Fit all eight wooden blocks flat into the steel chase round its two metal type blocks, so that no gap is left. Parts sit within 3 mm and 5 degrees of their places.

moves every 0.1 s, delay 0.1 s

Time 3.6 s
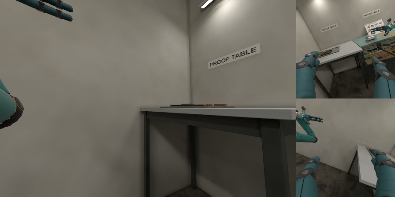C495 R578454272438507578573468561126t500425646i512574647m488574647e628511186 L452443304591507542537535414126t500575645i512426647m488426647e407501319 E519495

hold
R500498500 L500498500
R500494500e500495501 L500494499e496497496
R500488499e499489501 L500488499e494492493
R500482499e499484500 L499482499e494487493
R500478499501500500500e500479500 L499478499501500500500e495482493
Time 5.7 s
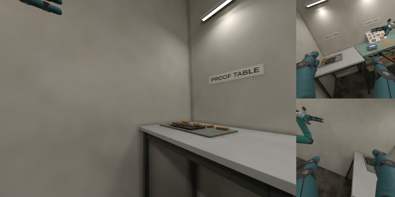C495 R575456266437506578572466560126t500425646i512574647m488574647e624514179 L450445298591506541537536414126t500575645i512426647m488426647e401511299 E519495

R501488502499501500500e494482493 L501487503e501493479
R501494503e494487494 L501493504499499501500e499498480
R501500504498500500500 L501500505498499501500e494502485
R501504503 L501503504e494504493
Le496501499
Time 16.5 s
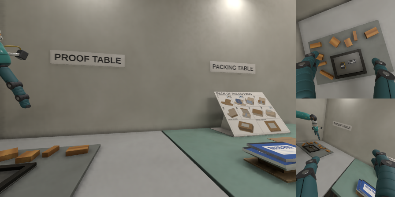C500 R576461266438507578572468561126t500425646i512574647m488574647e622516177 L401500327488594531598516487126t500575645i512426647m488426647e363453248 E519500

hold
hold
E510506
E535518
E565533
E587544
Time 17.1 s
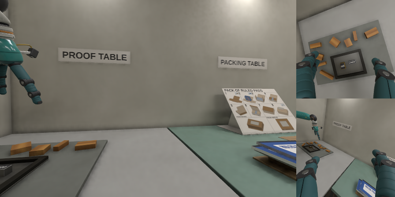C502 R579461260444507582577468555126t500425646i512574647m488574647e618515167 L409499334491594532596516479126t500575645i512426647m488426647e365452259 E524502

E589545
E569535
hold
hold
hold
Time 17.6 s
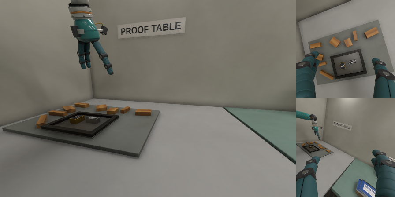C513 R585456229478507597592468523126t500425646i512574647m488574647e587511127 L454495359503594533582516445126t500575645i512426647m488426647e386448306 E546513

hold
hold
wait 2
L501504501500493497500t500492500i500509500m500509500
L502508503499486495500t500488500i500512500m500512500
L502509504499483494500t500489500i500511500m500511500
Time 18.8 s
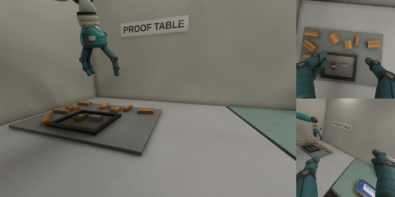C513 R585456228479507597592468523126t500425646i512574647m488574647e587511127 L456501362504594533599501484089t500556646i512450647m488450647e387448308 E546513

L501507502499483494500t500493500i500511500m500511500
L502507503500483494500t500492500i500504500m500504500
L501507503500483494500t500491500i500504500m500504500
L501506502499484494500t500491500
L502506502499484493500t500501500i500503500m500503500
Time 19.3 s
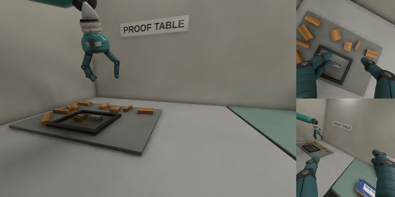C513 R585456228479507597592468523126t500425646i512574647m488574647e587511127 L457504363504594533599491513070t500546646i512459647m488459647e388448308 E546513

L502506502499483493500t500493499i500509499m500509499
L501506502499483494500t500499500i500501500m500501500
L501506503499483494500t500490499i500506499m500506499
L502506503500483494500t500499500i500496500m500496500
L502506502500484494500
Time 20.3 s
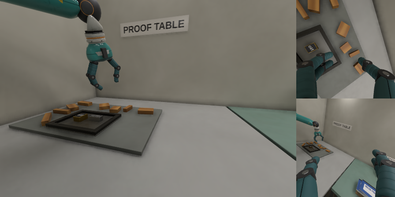C513 R585456228479507597592468523126t500425646i512574647m488574647e587511127 L459511366504594533564472571062t500540646i512461646m488461646e390448311 E546513

L502507503499484493500
L502507503500484493500
L501507503500483494500
L502507502499483494500
L502508503499483494500
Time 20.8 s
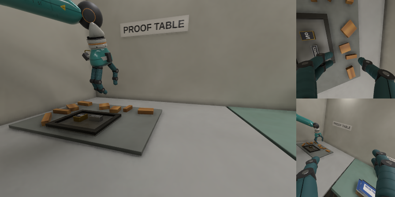C513 R585456228479507597592468523126t500425646i512574647m488574647e587511127 L460515367505594534538467586062t500540646i512461646m488461646e391449312 E546513

L502509503499483494500
L502509503499484494500
L502507503499489496500
L501506502500494498500
L501503501500498499500
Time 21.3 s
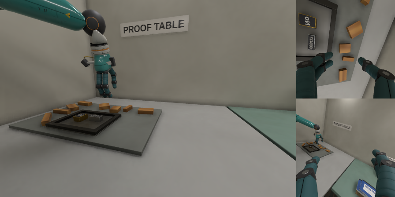C513 R585456228479507597592468523126t500425646i512574647m488574647e587511127 L461519368505594533511466594062t500540646i512461646m488461646e393450314 E546513

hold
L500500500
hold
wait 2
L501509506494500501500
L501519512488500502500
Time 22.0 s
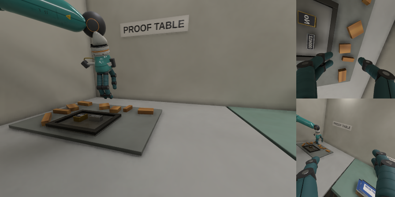C513 R585456228479507597592468523126t500425646i512574647m488574647e587511127 L461520369505594533510466594062t500540646i512461646m488461646e393450314 E546513

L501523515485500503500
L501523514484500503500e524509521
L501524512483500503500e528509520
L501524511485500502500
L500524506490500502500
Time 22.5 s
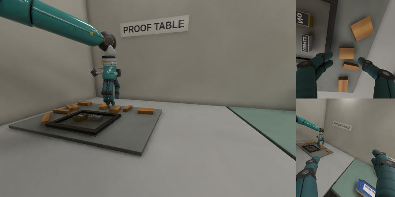C513 R585456228479507597592468523126t500425646i512574647m488574647e587511127 L461531375500600506511494599062t500540646i512461646m488461646e405455324 E546513

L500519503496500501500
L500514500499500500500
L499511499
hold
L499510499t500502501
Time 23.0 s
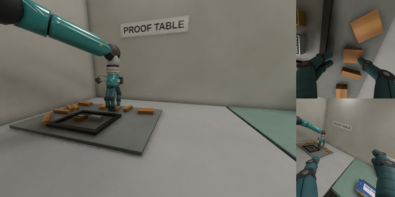C513 R585457228479507597592468523126t500425646i512574647m488574647e586511127 L461539377500600499510501599061t500539645i512461646m488461646e410459328 E546513

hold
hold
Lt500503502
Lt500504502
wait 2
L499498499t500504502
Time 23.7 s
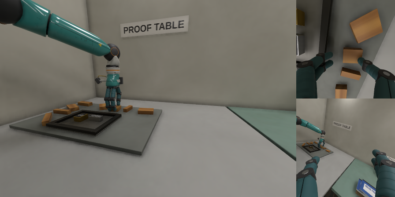C513 R585457228479507597592468523126t500425646i512574647m488574647e586511127 L461539377500600500510500599061t500539645i512461646m488461646e410458328 E546513

L499488499t500505502
L500481500
L501479500t500499499
L500485499t500497499
L500492499
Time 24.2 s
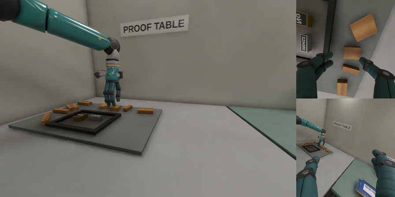C513 R585456228479507597592468523126t500425646i512574647m488574647e587511127 L461532376499600497511503599065t500543647i512461646m488461646e409457327 E546513

L500497500
hold
hold
hold
L498509509
L496518517
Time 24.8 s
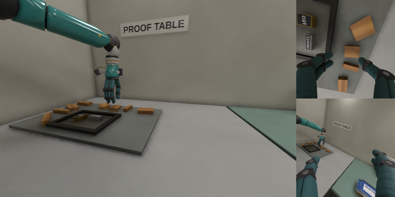C513 R585456228479507597592468523126t500425646i512574647m488574647e587511127 L461530376499600497511503599063t500541646i512461646m488461646e409456327 E546513

L497523514499500501500
L498521506
L499516501
L500510500
hold
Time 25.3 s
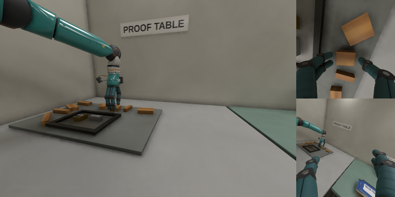C513 R585456228479507597592468523126t500425646i512574647m488574647e587511127 L460540381498600496510504599063t500541646i512461646m488461646e413461330 E546513

L500502500
hold
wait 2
Lt500495500i500505500m500505500
L500501500
Lt500495500i500505500m500505500
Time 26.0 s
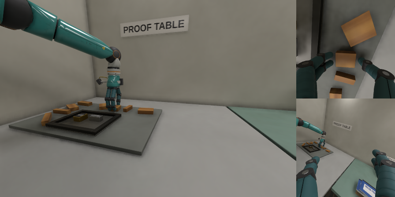C513 R585456228479507597592468523126t500425646i512574647m488574647e587511127 L460541381498600496510504599056t500537646i512464646m488464646e413461329 E546513

Lt500495500i500505500m500505500
Lt500495500i500505500m500505500
Lt500494500i500505500m500505500
Lt500498500i500505500m500505500
Lt500497499i500502500m500502500
Lt500493498i500504499m500504499
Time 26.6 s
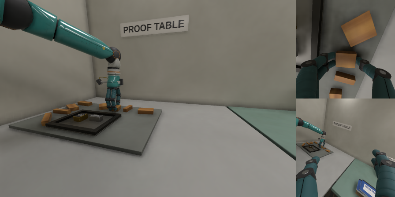C513 R585456228479507597592468523126t500425646i512574647m488574647e587511127 L460541381498600496510504599047t500533646i512469647m488469647e413461330 E546513

Lt500489497i500507498m500506498
Lt500489497m500507498
Lt500489498i500508499m500508499
L500496500m500508499
L500490500
L500484500
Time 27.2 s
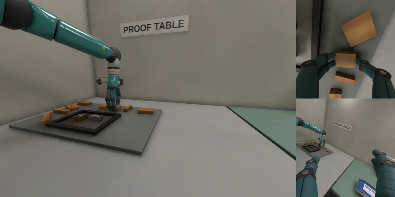C513 R585456228479507597592468523126t500425646i512574647m488574647e587511127 L460540381498600496511504599045t500531645i512469647m488469647e413460329 E546513

L499481498
L498482496
L496488493
L496495493
L498498497
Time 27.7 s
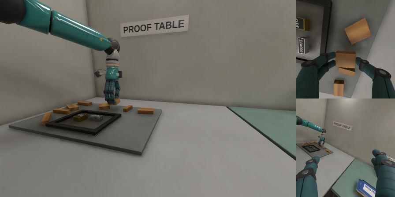C513 R585456228479507597592468523126t500425646i512574647m488574647e587511127 L459532380498600496511504599045t500531645i512469647m488469647e410458328 E546513

hold
hold
hold
L495500491500493500500
L490500483500486500500
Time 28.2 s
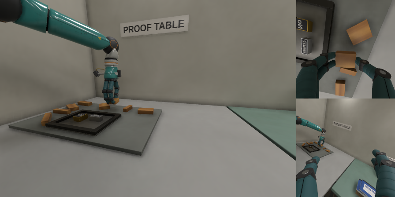C513 R585456228479507597592468523126t500425646i512574647m488574647e587511127 L459531378498600496509504599045t500531646i512469647m488469647e408457326 E546513

L487499480500483500500
L488499481500483500500
L489499482500482500500
L490499483500482500500
L491499484500483500500
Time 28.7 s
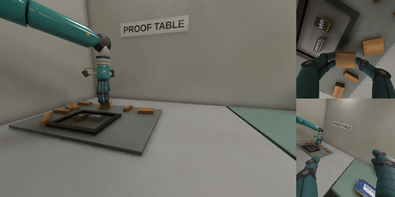C513 R585456228479507597592468523126t500425646i512574647m488574647e587511127 L452531368499600497477503597045t500531646i512469647m488469647e399453320 E546513

L491500485500483500500
L491500485500482500500
L491499485500482500500
L491499485500483500500
L491500485499483500500
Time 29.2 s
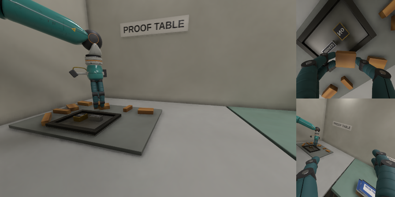C513 R585456228479507597592468523126t500425646i512574647m488574647e587511127 L448531361500600497449502586045t500531646i512469647m488469647e393451315 E546513

L492500485499483500500
L491499485500483500500
L491499485500482500500
L491499484500482500500e489498487
L490500483500483500500e488499486
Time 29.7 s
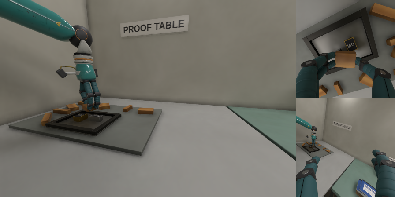C513 R585456228479507597592468523126t500425646i512574647m488574647e587511127 L443530352501600497424502565045t500531646i512469647m488469647e388448308 E546513

L490500483500483500500
L489501482499482500500
L489502481499483500500
L491504484500487500500
L493505489500491500500
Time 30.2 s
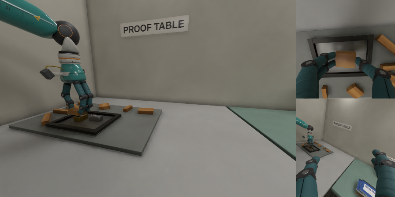C513 R585456228479507597592468523126t500425646i512574647m488574647e586511127 L437531342501600498406502534045t500531646i512469647m488469647e381447298 E546513

L495505494
L498505497
L499503499500500500500
hold
hold
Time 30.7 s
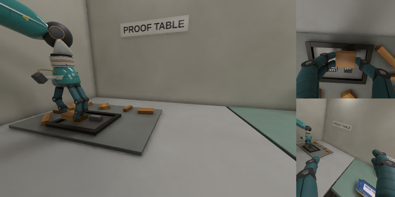C513 R585456228479507597592468523126t500425646i512574647m488574647e586511127 L435533339501600498404502528045t500531646i512469647m488469647e380446297 E546513

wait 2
L501501499
L501503498499499499500
L500505499
L500505500
L500506501
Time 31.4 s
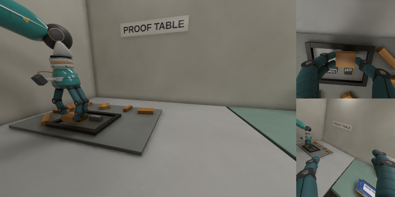C513 R585456228479507597592468523126t500425646i512574647m488574647e586511127 L435535339502600497404503528045t500531646i512469647m488469647e380446298 E546513

L500507501
L500506501
L500505500
L500505500t500490498i500509498
L500506499
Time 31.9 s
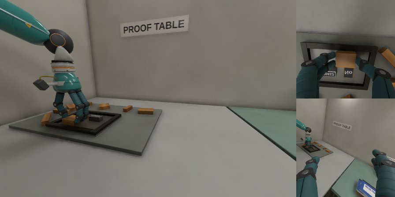C513 R585456228479507597592468523126t500425646i512574647m488574647e586511127 L435538339502600497404503528045t500531646i512469647m488469647e381446299 E546513

hold
L500501500
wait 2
Lt500495499i500504499m500504499
L500499500t500499500i500501500m500501500
Lt500502500i500498500m500498500
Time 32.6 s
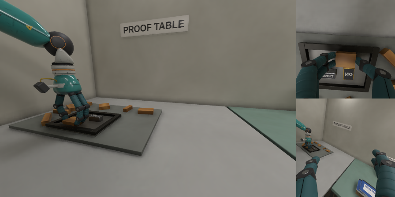C513 R585456228479507597592468523126t500425646i512574647m488574647e586511127 L435539339502600497404503528046t500532646i512469647m488469647e381446299 E546513

L500497500t500503500i500497500m500497500
L500489500500501500500t500504500i500496500m500496500
L498479503502503501500t500507500i500493500m500492500
L491473512505506502500t500515500i500485500m500485500e493500488
L483473522507510503500t500519500i500481500m500481500e492501488
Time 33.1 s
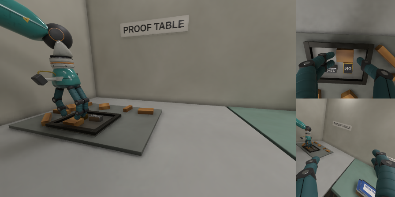C513 R585456228479507597592468523126t500425646i512574647m488574647e586511127 L434531341501600501405501532063t500541646i512461647m488460647e379446296 E546513

L477482530509512504500m500486500
L475493534510513504500
L475500535510514505500
L474502535510514506500
L474502535510514507500
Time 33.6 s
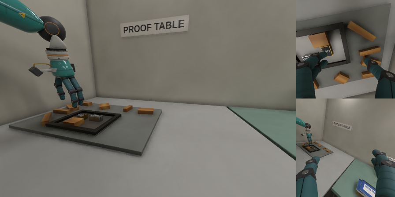C513 R585456228479507597592468523126t500425646i512574647m488574647e587511127 L420527360495598518417486554092t500555646i512446647m488447647e378445294 E546513

L474502535509513507500
L476502532508511506500e501504504
L479502528507509505500
L484501522505506504500
L488501516503504503500
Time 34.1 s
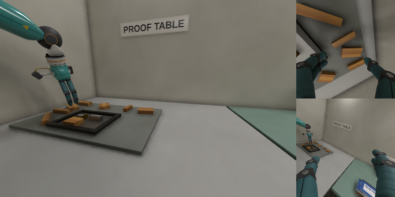C513 R585456228479507597592468523126t500425646i512574647m488574647e587511127 L409527375491594532430471565092t500555646i512446647m488446647e379446296 E546513

L493501510502502502500
L496500506
L498500503501500500500
hold
hold
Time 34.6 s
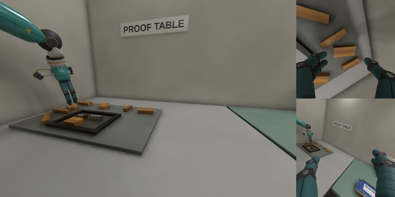C513 R585456228479507597592468523126t500425646i512574647m488574647e587511127 L406528380490593534432468567092t500555646i512446647m488446647e380446297 E546513

hold
L498505504493500498500
L497509509487500496500
L498511511484500495500
L498511509484500495500
L498512507484501495500
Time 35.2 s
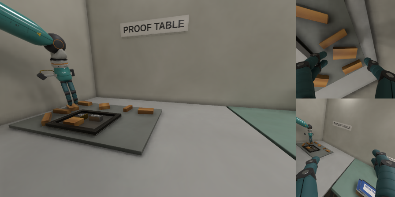C513 R585456228479507597592468523126t500425646i512574647m488574647e587511127 L405531382494598519431482570092t500555646i512446647m488446647e384449304 E546513

L499512506486501496500
L499514504491500497500
L500515502496500499500
L499512500498500500500
L500508500
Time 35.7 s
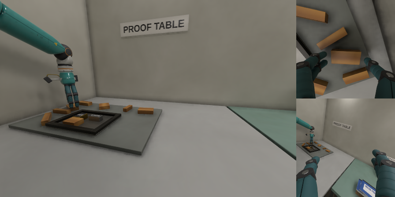C513 R585456228479507597592468523126t500425646i512574647m488574647e587511127 L405539384501600498431502573092t500555646i512446647m488446647e394454316 E546513

L500504500
hold
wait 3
Lt500493500i500504500m500504500
hold
Li500504500m500504500
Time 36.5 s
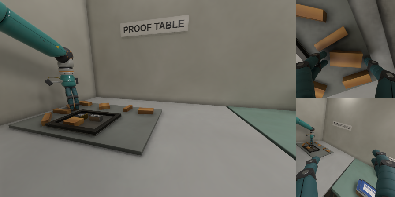C513 R585456228479507597592468523126t500425646i512574647m488574647e587511127 L405540384501600497431503572087t500552646i512448647m488448647e394455317 E546513

Lt500498500i500505500m500504500
Lm500504500
Li500505500m500504500
Lt500498500i500505500m500505500
Lt500497500i500505500m500505500
Lt500501500i500499500
Lt500497500i500502500m500501500
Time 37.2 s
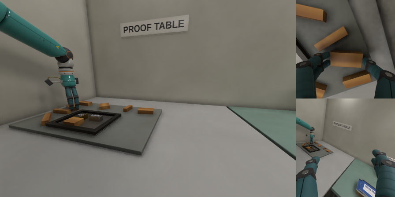C513 R585456228479507597592468523126t500425646i512574647m488574647e587511127 L405540384501600497431502572075t500548646i512455647m488456647e394455317 E546513

Lt500493500i500505500m500504500
Lt500488500i500508500m500507500
Lt500490500
Lt500489499i500509499m500509499
L500496500
L500490500
L500484499
L501480498
L503482496
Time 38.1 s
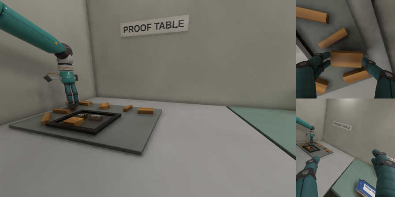C513 R585456228479507597592468523126t500425646i512574647m488574647e587511127 L405534384501600497431502572075t500548645i512456646m488456647e393453315 E546513

L504489494
L503495494
L502498497
hold
hold
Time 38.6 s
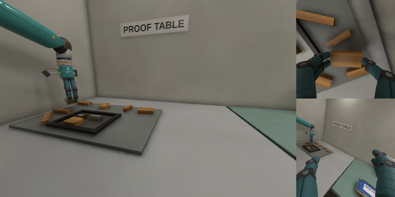C513 R585456228479507597592468523126t500425646i512574647m488574647e587511127 L406531382501600497431502572075t500548645i512456646m488456647e391452313 E546513

L506499490500507500500
L511499480500514500500
L513499477500517500500
L512499479500518500500
L511499480500519499500
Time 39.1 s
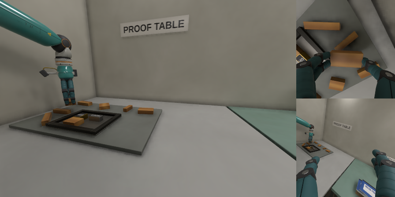C513 R585456228479507597592468523126t500425646i512574647m488574647e587511127 L411530373500600498450502587075t500548645i512456646m488456647e386449307 E546513

L511500481500519499500e491499489
L511500482500519500500e492501491
L510499482500519500500
L510499482499518500500
L511499482499518499500
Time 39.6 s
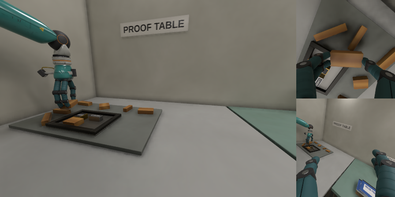C513 R585456228479507597592468523126t500425646i512574647m488574647e587511127 L416530364500600498480502598075t500548645i512456646m488456647e383449303 E546513

L511500482500519499500
L510500481500519500500
L512500479500518500500
L512501479499517500500
L510504482499515500500
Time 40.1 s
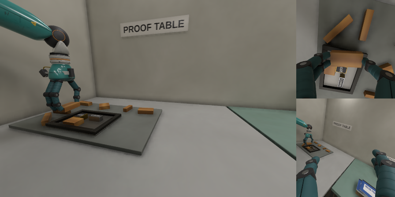C513 R585456228479507597592468523126t500425646i512574647m488574647e587511127 L423530353500600498515502599075t500548645i512456646m488456647e380448298 E546513

L508506486500511499500
L505506491
L502505496500501500500
hold
hold
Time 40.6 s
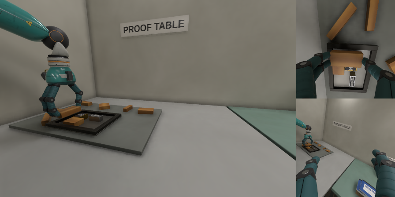C513 R585456228479507597592468523126t500425646i512574647m488574647e587511127 L425533348500600497528503596075t500548645i512456646m488456647e379447297 E546513

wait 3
L500501500
L500502499501501500500
L500504499
L500505499
L500505500
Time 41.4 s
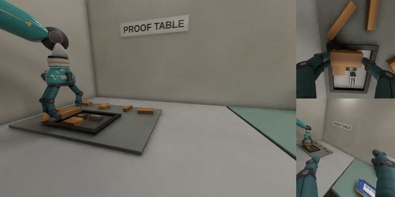C513 R585456228479507597592468523126t500425646i512574647m488574647e587511127 L425534348500600498529502596075t500548645i512456646m488456647e379447297 E546513

L500505500
L501505500
L501504499
L500504499
L500504499
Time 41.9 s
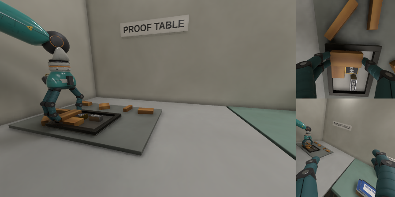C513 R585456228479507597592468523126t500425646i512574647m488574647e587511127 L426536347500600498529502596075t500548645i512456646m488456647e380447298 E546513

L499504499
L499504499
Le498503499
hold
hold
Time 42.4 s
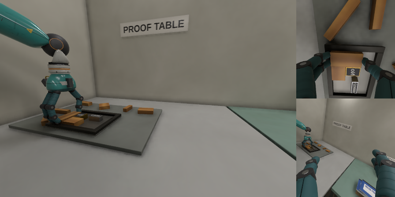C513 R585456228479507597592468523126t500425646i512574647m488574647e587511127 L426538347500600498529502596075t500548645i512456646m488456646e380448298 E546513

hold
Lt500491500i500506500m500505500
L499499500t500497500i500502500m500502500
Lt500501500i500499500m500499500
L500499500t500502500i500498500m500498500
L500496500t500503500i500497500m500497500
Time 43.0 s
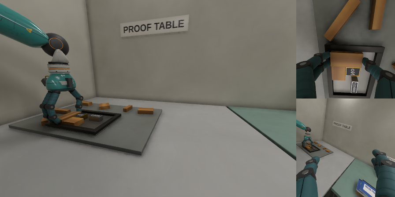C513 R585456228479507597592468523126t500425646i512574647m488574647e587511127 L425538347500600498529502596078t500550645i512455646m488455646e379448298 E546513

L500492500t500504500i500496500m500496500
L500490499i500494500m500494500
L500491500t500502500
L500495500
hold
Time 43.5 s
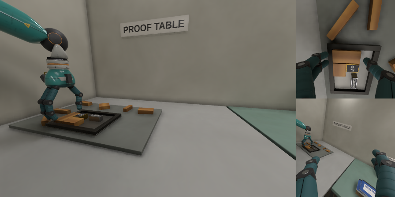C513 R585456228479507597592468523126t500425646i512574647m488574647e587511127 L425534347500600498529502596087t500553645i512449647m488449647e379447296 E546513

hold
L499488506502500501500t500493500i500505500m500504500
L497478515504501501500t500485500i500512500m500512500
L494480529507501502500i500512500m500512500
L491489542510501503500t500492500i500512500m500512500
